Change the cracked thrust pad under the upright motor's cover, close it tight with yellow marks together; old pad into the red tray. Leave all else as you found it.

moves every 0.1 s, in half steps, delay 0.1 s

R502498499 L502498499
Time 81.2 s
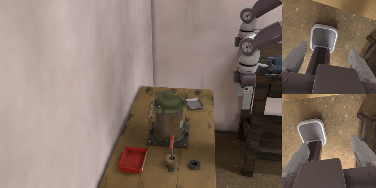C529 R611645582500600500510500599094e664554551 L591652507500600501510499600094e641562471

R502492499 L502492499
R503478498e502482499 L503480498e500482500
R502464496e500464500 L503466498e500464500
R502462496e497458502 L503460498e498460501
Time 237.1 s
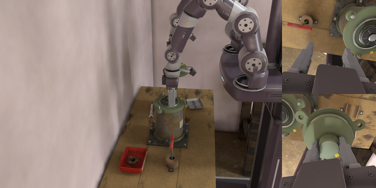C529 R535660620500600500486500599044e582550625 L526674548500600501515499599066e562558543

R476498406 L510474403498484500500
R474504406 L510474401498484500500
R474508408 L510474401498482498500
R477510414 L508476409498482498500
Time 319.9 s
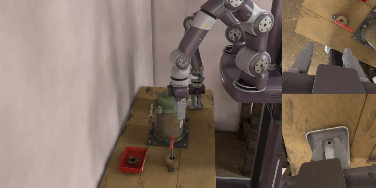C529 R569741649500600500401500489022e563615653 L529664507500600500489500599066e574555522

R502508500
hold
R502500500
hold
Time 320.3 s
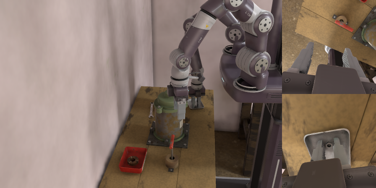C529 R569744649499600500401499489022e563617653 L529664507500600500489500599066e574555522

R502498500500500500478
R502498500
hold
hold
R502494500
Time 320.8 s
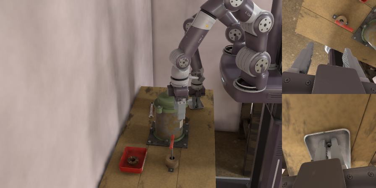C529 R570744649500600500401500489012e563617653 L529664507500600500489500599066e574555522

R500472496500498500500
R497448488500490500500
R491434465500468500500
R483432443500448500500
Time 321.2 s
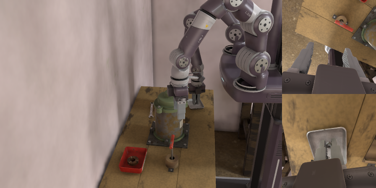C529 R569736647499600500402499483012e563611651 L529664507500600500489500599066e574555522

R478430432500436500500
R476428430500432500500
R478428430498434498500
R478428430498432498500
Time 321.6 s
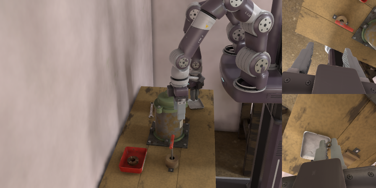C529 R563720632499600501420500439012e562595634 L529664507500600500489500599066e574555522

R476428430498432498500e512430435 Le500502500
R476430430498434498500e513434443 Le502502500
R474430430498442500500e542438452
R476430432500454500500e553446461
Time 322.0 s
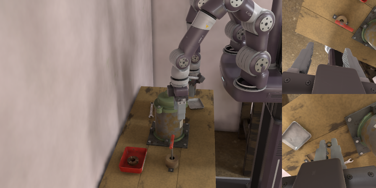C529 R558704616500600500459500409012e565580619 L529664507500600500489500599066e574555522

R476432428500470500500e541450460 Le500502500
R473436420498478500500e525458462 Le500502500
R471446416498464498500
R468452412500444498500
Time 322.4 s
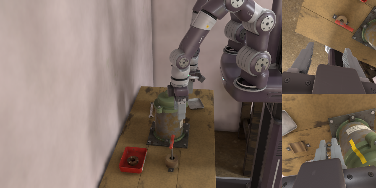C529 R552690599499600501483500401012e575569610 L529664507500600500489500599066e574555522

R471468416500440498500
R473482422498444498500
R479492438498456500500
R486496455498468500500
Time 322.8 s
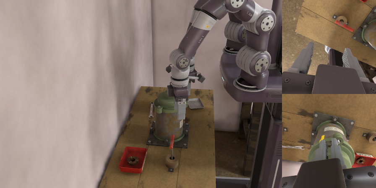C529 R545684582500600501524501403012e576567602 L529664507500600500489500599066e574555522

R494498476498484500500
hold
hold
hold
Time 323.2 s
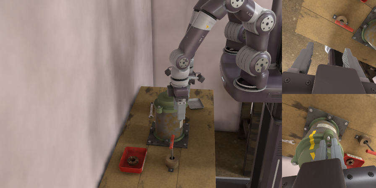C529 R544684577500600500534500406012e575568598 L529664507500600500489500599066e574555522

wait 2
R500498502
hold
R502498504
hold
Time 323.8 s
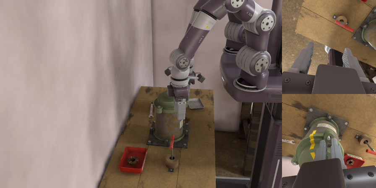C529 R544684577500600500534500406012e575568599 L529664507500600500489500599066e574555522

R502498502
R502500502500498500500e506506503 Le506508501
R502510502
R504518502
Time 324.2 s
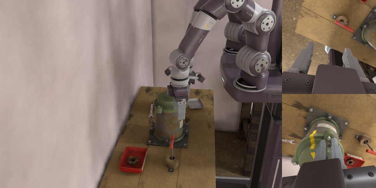C529 R544684577500600500535500406012e576569599 L529664507500600500489500599066e575556522

R502520502
R502518502
R502514502
R502510502
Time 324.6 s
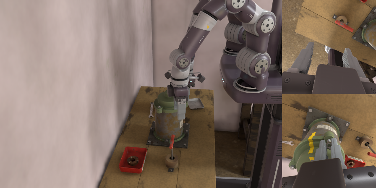C529 R544688577500600500535500406012e574572598 L529664507500600500489500599066e575556523

R502506502
hold
hold
R502500502498524500500
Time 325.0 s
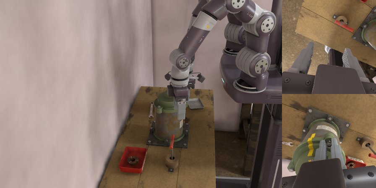C529 R544690577500600500535500406013e573573597 L529664507500600500489500599066e575556523

R502500502498550502500
R502500502500574502500
R502500502500594500500
R502500502500602500500
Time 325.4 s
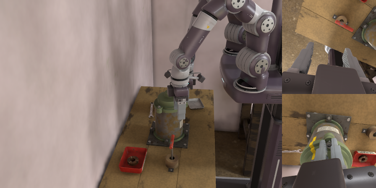C529 R544690577499600500501500400012e573573598 L529664507500600500489500599066e575556523

R502500502500604500500
R502500502500604500500
R502500502500606500500
R502500502500606500500
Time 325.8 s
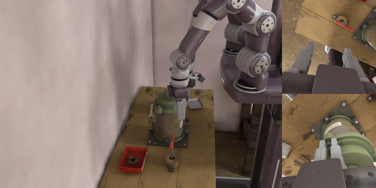C529 R544690577499600500429499429012e573573598 L529664507500600500489500599066e575556523

R502500502500604500500
R502500502500604500500
R502500502500604500500
R502500502500606500500
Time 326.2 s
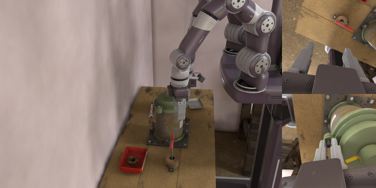C529 R544690577500600500400500501012e573573597 L529664507500600500489500599066e575556523

R502500502500606500500
R502500502500604500500
R502500502500604500500
R502500502500604500500
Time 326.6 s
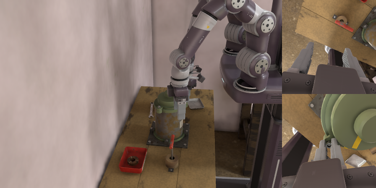C529 R544690577500600500432500573012e573573597 L529664507500600500489500599066e575556523

R502500502500606500500
R502500502500606500500
R502498502500604502500
R502498502500602502500
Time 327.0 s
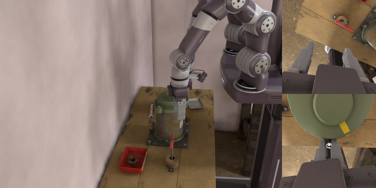C529 R544690577500600500506500600012e573573597 L529664507500600500489500599066e575556523

R502500500500604500500
R502500500500606500500
R502498500498604502500
R502498500500604502500
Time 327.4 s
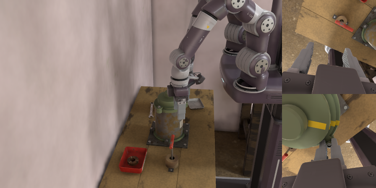C529 R544690577500600500576500565012e573573597 L529664507500600500489500599066e575556523

R502496500500604500500
R502496500500604502500
R502494500500606502500
R502494500498606502500
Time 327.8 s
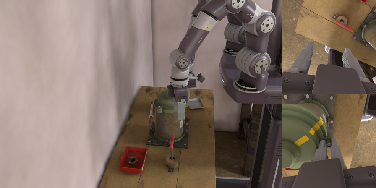C529 R544690577500600500600500492012e573573597 L529664507500600500489500599066e575556523

R502492500498598502500
R502492500500558500500
R502492500500520500500
hold
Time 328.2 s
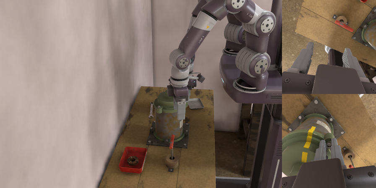C529 R544690577500600500574500432012e573573597 L529664507500600500489500599066e575556523

hold
R502492500500478500510
R502492500500450500506
R502494502500422500500
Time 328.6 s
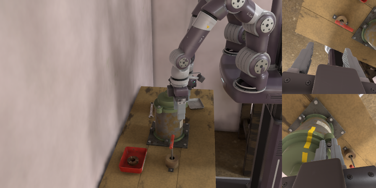C529 R544690577500600500577500436016e573573597 L529664507500600500489500599066e575556523

R502500504500400500500
R502500504500392500500
R502500502500392498500
R502500502500392498500
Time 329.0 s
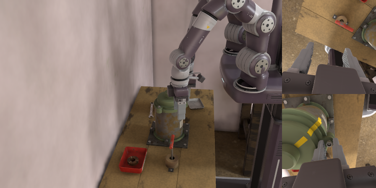C529 R544689577499600500600501501019e573572597 L529664507500600500489500599066e575556523

R502500502498392500500
R502498502498392500500
R504498502500390500500
R502500502500390500500
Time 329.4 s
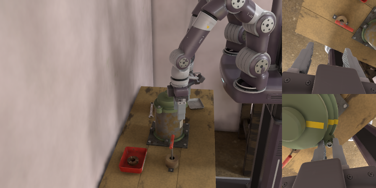C529 R543690577500600500567500574018e573572597 L529664507500600500489500599066e575556523

R502500502500390500500
R502498502500390500500
R502498502500390500500
R502500502500392500500
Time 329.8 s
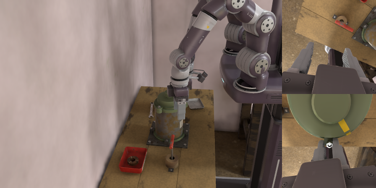C529 R544690577500600500489500599018e573572597 L529664507500600500489500599066e575556523

R504500502500390500500
R504498502500390500500
R502498502500392500500
R502500502500392500500
